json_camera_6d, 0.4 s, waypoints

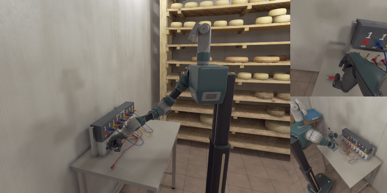R -205 354 1091, -21 96 -17, -83 -8 55, 13, tips 17 27 106, 18 67 108, 6 44 74, -10 41 66, -21 39 60. Base. Camera 733, -2 -96 -27
{"arm": {"position": [-0.205, 0.354, 1.091], "rotation": [-0.520, -0.254, -0.816, -0.828, -0.083, 0.554], "gripper": 0.013, "thumb": [0.017, 0.027, 0.106], "index": [0.018, 0.067, 0.108], "middle": [0.006, 0.044, 0.074], "ring": [-0.010, 0.041, 0.066], "little": [-0.021, 0.039, 0.060]}, "base": [0.000, 0.000, 0.000]}

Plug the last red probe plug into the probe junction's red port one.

{"arm": {"position": [-0.209, 0.447, 1.099], "rotation": [-0.277, -0.222, -0.935, -0.953, -0.064, 0.297], "gripper": 0.013, "thumb": [0.017, 0.027, 0.106], "index": [0.018, 0.066, 0.108], "middle": [0.006, 0.043, 0.074], "ring": [-0.010, 0.041, 0.066], "little": [-0.022, 0.039, 0.059]}, "base": [0.000, 0.000, 0.000]}
